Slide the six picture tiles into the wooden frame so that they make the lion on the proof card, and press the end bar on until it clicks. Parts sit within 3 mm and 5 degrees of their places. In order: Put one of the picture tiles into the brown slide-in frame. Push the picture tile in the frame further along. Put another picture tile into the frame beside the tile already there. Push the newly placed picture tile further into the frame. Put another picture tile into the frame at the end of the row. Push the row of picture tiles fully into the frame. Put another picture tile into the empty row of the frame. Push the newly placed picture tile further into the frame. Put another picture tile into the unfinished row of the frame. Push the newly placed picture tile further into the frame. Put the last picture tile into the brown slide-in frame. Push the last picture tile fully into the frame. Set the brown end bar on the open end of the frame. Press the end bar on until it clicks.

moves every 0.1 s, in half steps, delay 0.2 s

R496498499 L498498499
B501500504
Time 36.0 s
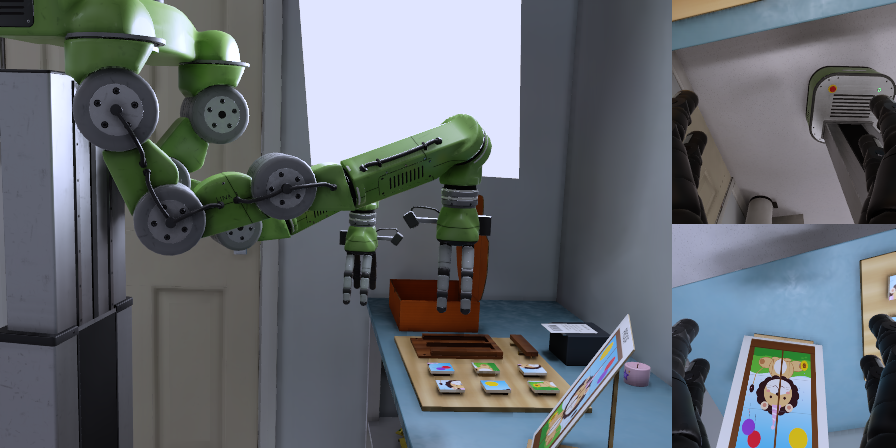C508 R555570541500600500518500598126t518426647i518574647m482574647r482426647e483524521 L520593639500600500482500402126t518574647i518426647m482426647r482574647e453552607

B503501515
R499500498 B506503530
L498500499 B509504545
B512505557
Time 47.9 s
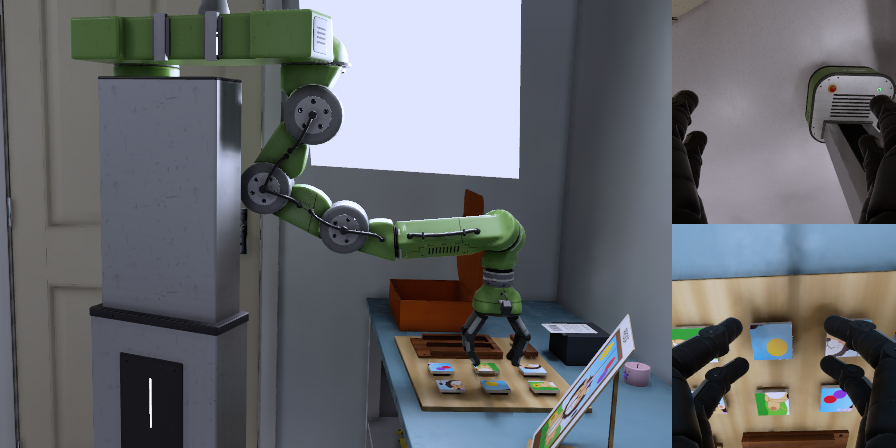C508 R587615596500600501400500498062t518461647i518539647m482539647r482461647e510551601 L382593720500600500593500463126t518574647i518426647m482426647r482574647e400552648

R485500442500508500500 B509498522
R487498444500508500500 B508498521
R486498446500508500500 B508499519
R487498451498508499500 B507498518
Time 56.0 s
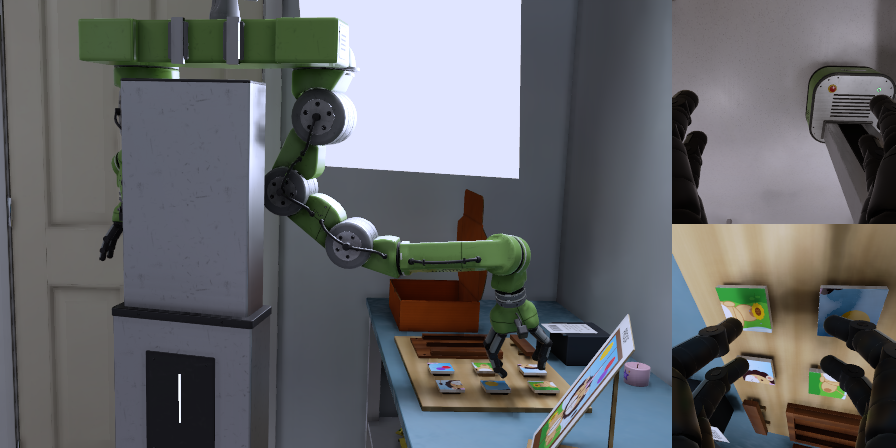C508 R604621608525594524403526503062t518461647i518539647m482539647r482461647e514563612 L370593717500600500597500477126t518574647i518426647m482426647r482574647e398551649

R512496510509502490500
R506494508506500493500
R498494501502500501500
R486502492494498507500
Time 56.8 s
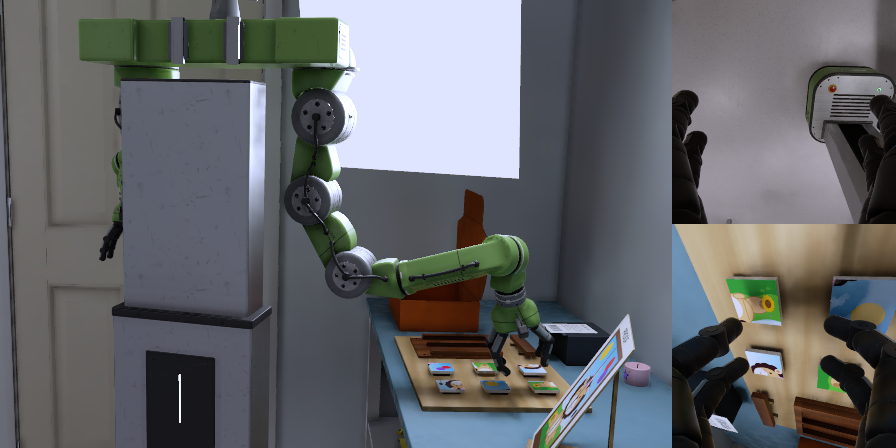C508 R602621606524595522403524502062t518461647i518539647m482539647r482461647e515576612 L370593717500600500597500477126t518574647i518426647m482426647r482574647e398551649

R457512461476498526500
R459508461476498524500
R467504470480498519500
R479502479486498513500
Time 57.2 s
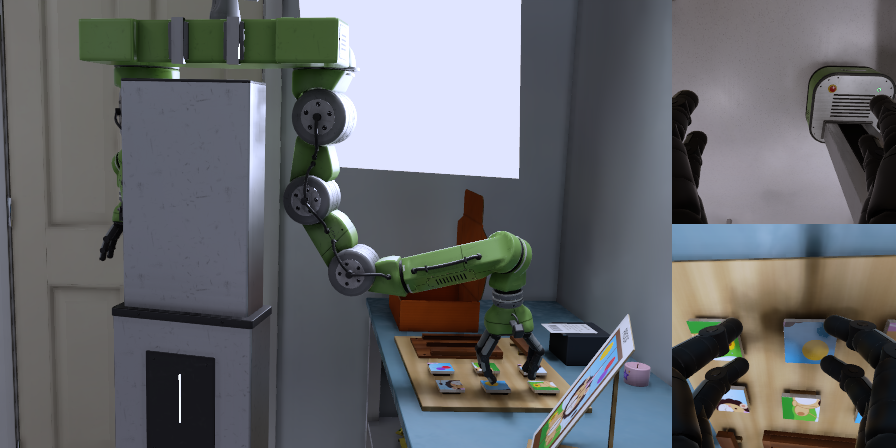C508 R594624598507600506400507497062t518461647i518539647m482539647r482461647e516575612 L371593717500600500597500477126t518574647i518426647m482426647r482574647e398551649

R488500490
R495500496497500503500
hold
hold
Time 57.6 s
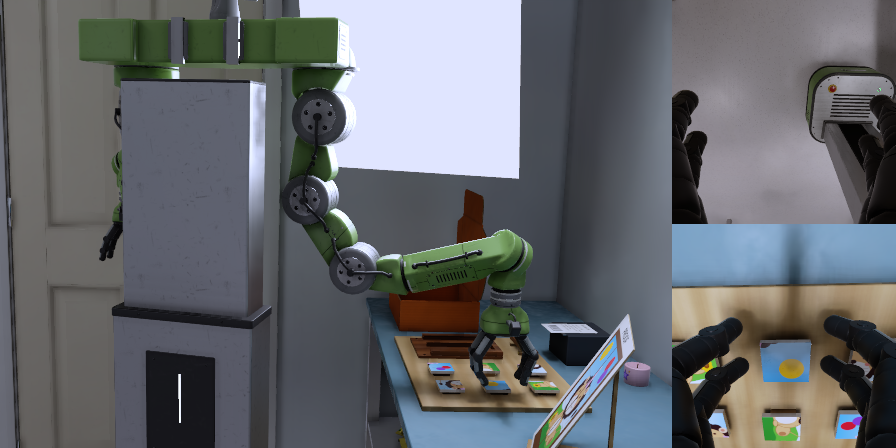C508 R591625595501600500400501496062t518461647i518539647m482539647r482461647e516574612 L370593717500600500597500477126t518574647i518426647m482426647r482574647e398551649

R499506498
R499514498499500502500
R499526498
R498530499
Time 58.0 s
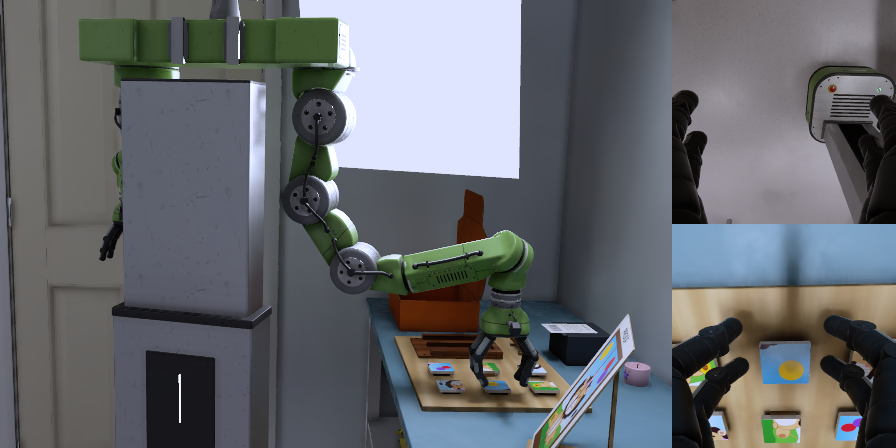C508 R591626595500600500400500496062t518461647i518539647m482539647r482461647e516574612 L370593717500600500597500477126t518574647i518426647m482426647r482574647e398551649

R498528499502502501500
R498520499
R499510498500500500500
hold
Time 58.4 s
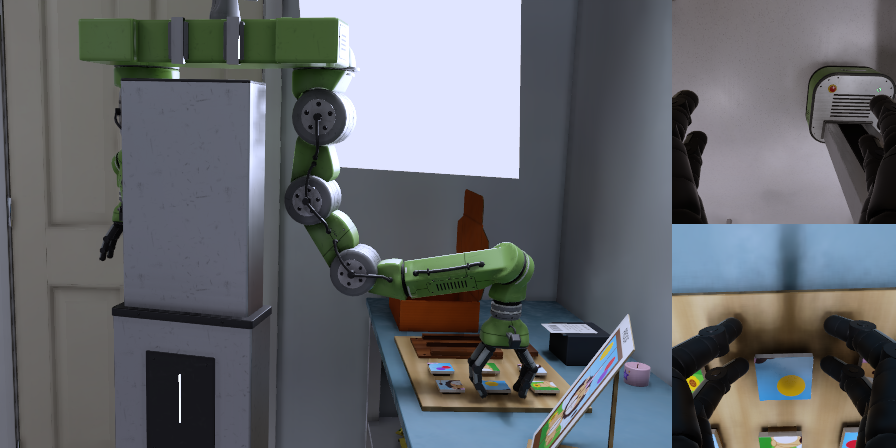C508 R591632595499600500400499497062t518461647i518539647m482539647r482461647e517575612 L371593717500600500597500477126t518574647i518426647m482426647r482574647e398551649

hold
hold
Rm500485500r500515500
hold
Rm500485500r500515500
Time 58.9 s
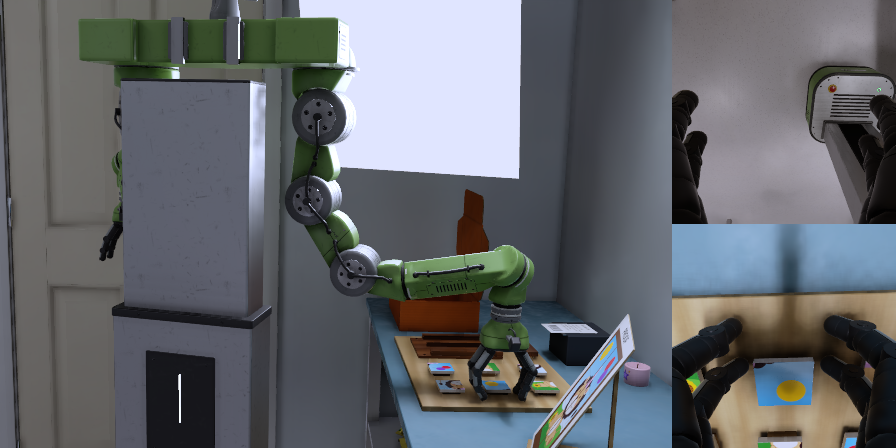C508 R591632595499600500400499496062t518461647i518539647m482536647r482464647e516575612 L370593717500600500597500477126t518574647i518426647m482426647r482574647e398551649

Rm500484498r500516498
Rm500483498r500517498
Rm500483497
hold
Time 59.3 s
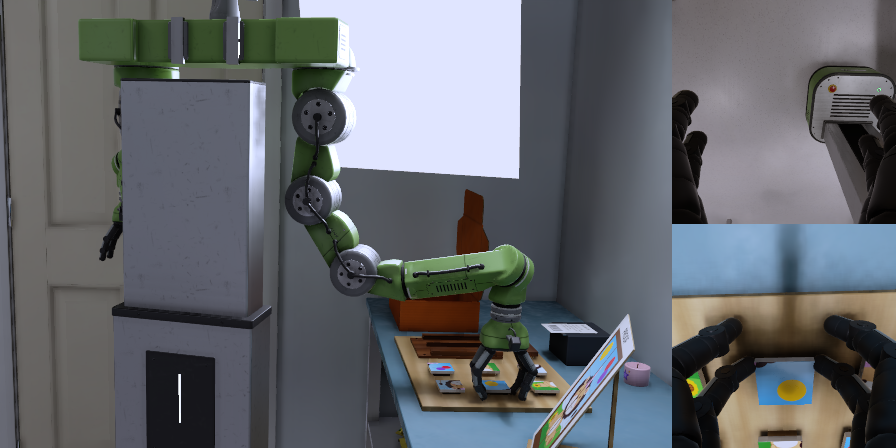C508 R591632595499600500400499496062t518461647i518539647m482532648r482469648e516575612 L370593717500600500597500477126t518574647i518426647m482426647r482574647e398551649

hold
hold
R500494500
R499486502
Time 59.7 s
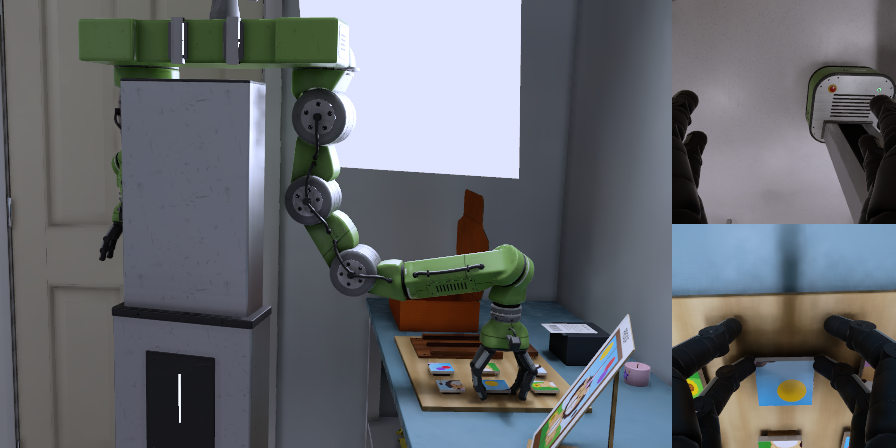C508 R591632595499600500400499496062t518461647i518539647m482531649r482469649e516575612 L370593717500600500597500477126t518574647i518426647m482426647r482574647e398551649

R497474503500502500500
R493466509500506500500
R480468534500518500500
R466476561500534500500
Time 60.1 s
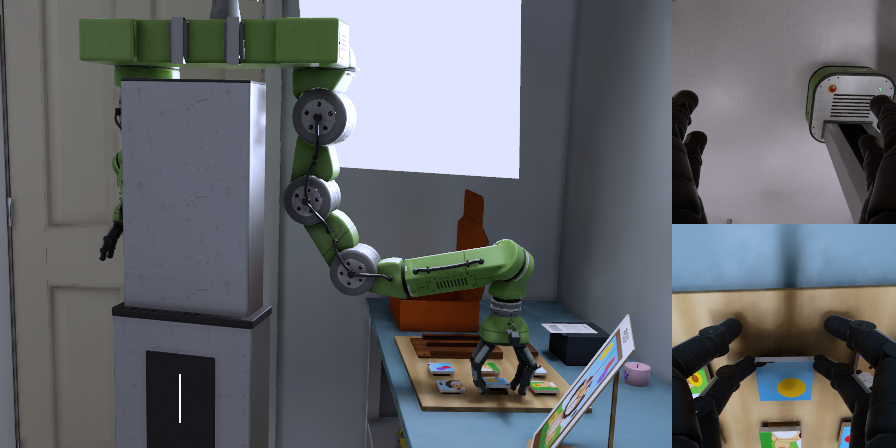C508 R590627596499600500400499498062t518461647i518539647m482531649r482469649e516575612 L371593717500600500597500477126t518574647i518426647m482426647r482574647e398551649

R449488592500550500500
R439496612502560501500
R433500620502564501500
R433500620502566501500
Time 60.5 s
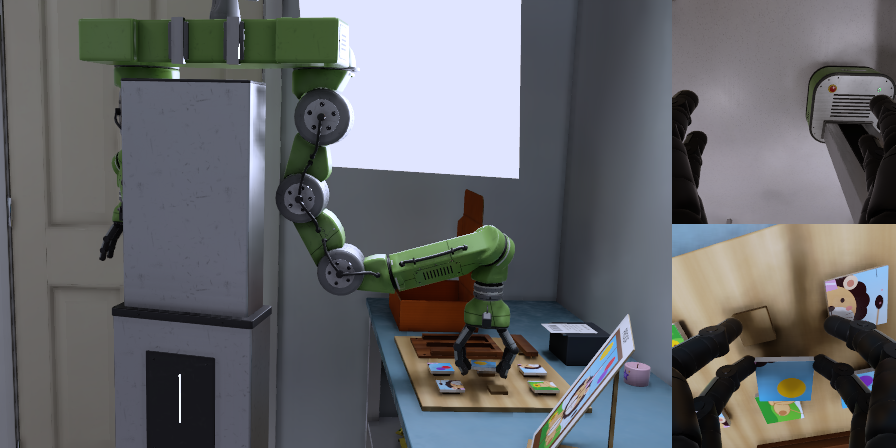C508 R581624613500600500405500530062t518461647i518539647m482531649r482469649e505576616 L370593717500600500597500477126t518574647i518426647m482426647r482574647e398551649

R433500620504566501500
R432500622504568499500
R432500622504568499500
R432500622504566501500
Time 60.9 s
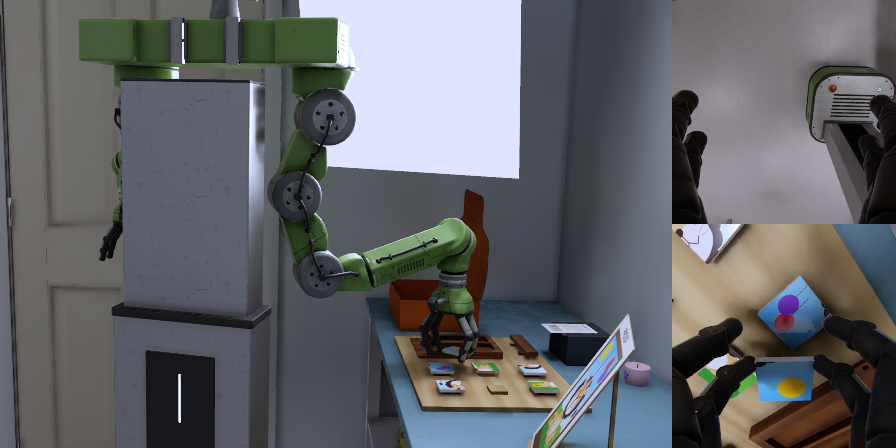C508 R567624638501600500429501570062t518461647i518539647m482531649r482469649e495578615 L370593717500600500597500477126t518574647i518426647m482426647r482574647e398551649

R434500623504566501500
R435500621504566501500
R439502612504560501500
R448504595504552501500
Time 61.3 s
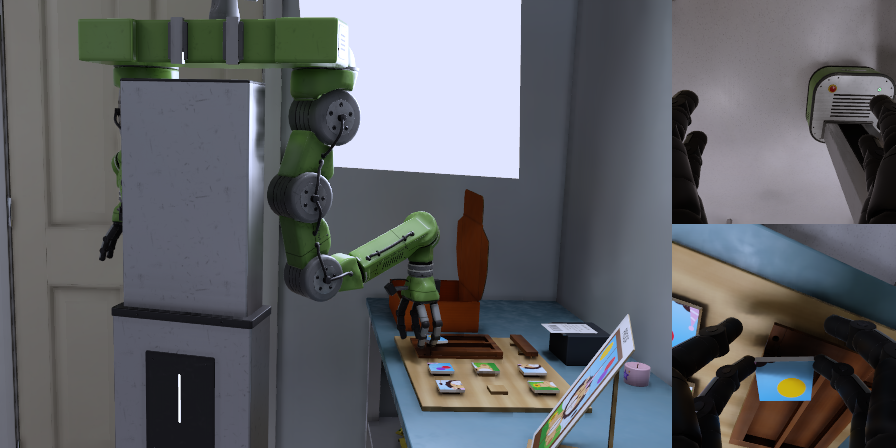C508 R553624663502600499469501595062t518461647i518539647m482531649r482469649e495580614 L370593717500600500597500477126t518574647i518426647m482426647r482574647e398551649

R465508565502534501500
R482510534502518501500
R494510513504508501500
R499508502
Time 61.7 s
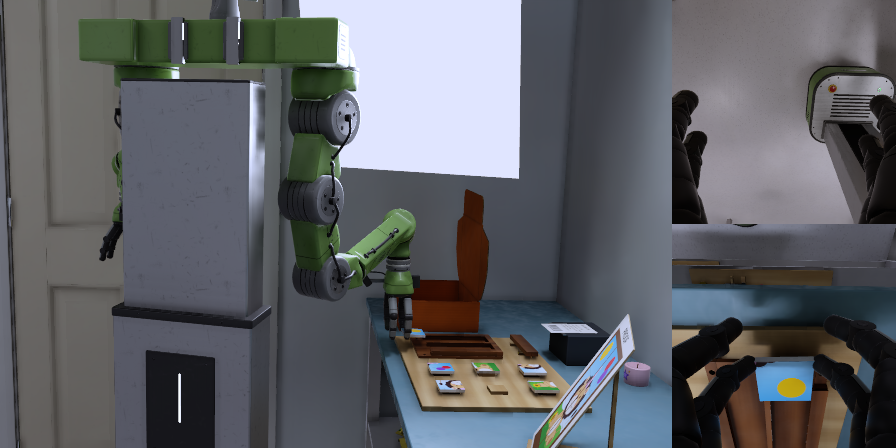C508 R545626678503600499495501600062t518461647i518539647m482531649r482469649e499580618 L370593718500600500597500477126t518574647i518426647m482426647r482574647e398551649

hold
hold
hold
R498502499
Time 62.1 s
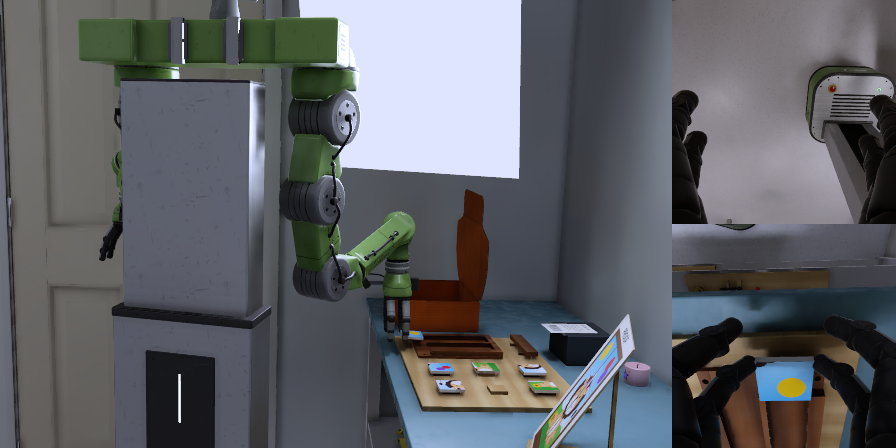C508 R545627678502600500497500600062t518461647i518539647m482531649r482469649e499581617 L370593717500600500597500477126t518574647i518426647m482426647r482574647e398551649

R498506499500498500500
R498510499
R500514500501498498500
R504514499
R511510497
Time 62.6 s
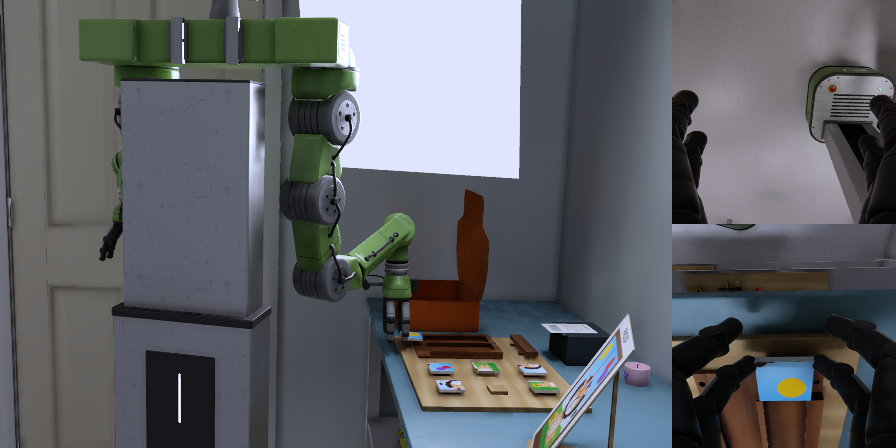C508 R545629679502600500496500600062t518461647i518539647m482531649r482469649e499581617 L370593717500600500597500477126t518574647i518426647m482426647r482574647e398551649

R515506498500500500500
R517504499
R513502498
R509500498
